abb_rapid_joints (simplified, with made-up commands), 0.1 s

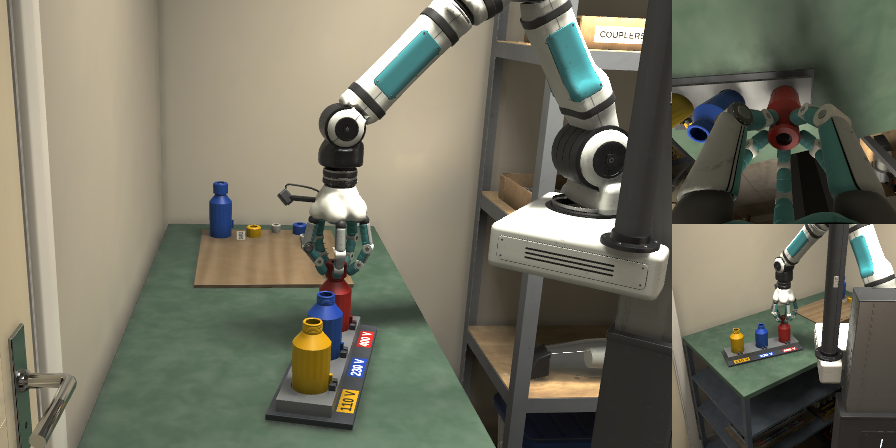R joints -45 22 114 0 44 168, 398 337 149, 0 0 -100, -55 -83 0, 35, tips 0 -25 146, 24 -7 147, 15 21 147, -15 21 146, -24 -8 146. Torso joints 728. Base. Camera -265 1391 581, 51 -81 -27, -84 -55 4
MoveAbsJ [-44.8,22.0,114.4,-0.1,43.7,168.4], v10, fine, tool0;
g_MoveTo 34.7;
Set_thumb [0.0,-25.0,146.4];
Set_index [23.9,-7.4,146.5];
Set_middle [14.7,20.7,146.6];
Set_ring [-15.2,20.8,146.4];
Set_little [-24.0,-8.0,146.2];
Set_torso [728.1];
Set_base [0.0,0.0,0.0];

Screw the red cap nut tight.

MoveAbsJ [-44.7,21.9,114.4,0.0,43.8,168.3], v10, fine, tool0;
g_MoveTo 35.7;
Set_thumb [0.0,-25.9,146.4];
Set_index [24.8,-7.4,146.4];
Set_middle [14.6,21.5,146.5];
Set_ring [-15.1,21.6,146.3];
Set_little [-24.9,-8.0,146.2];
